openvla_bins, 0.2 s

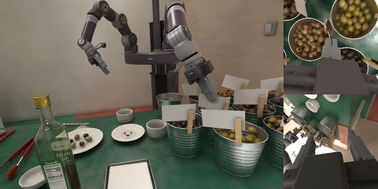R -214 -150 915, 64 73 -22, -3 31 95, 72. L 238 6 528, 51 85 8, -59 42 -69, 0. Camera 376, -7 -95 -29

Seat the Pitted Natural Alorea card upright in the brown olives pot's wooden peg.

128 128 128 128 128 128 197 128 128 128 128 128 128 0
